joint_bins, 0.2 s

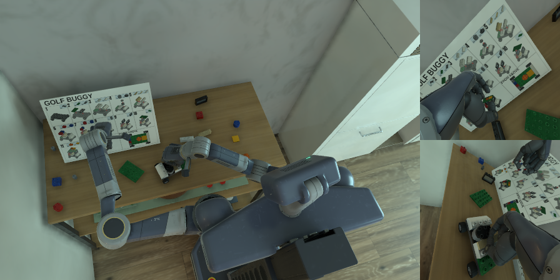R joints -40 54 -25 70 17 -82 8, 402 276 52, 0 0 -100, 53 85 0, 0, tips 17 40 105, 19 50 107, 7 45 61, -10 44 54, -22 43 50. L joints 80 100 -89 72 110 -58 -17, 523 501 152, 0 0 -100, -99 12 0, 11, tips 17 -29 107, 18 -65 108, 6 -43 74, -10 -40 66, -22 -39 59. Torso joints 430. Base. Camera -117 363 1268, 43 -20 -88, -28 -96 9

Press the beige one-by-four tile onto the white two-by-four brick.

128 126 128 127 128 130 128 0 129 132 127 129 125 126 128 127 130 128 127 130 129 127 130 128 128 128 128 128 128 128 29 128 128 128 128 128 128 128 128 128 128 128 128 128 128 128 128 128 128 128
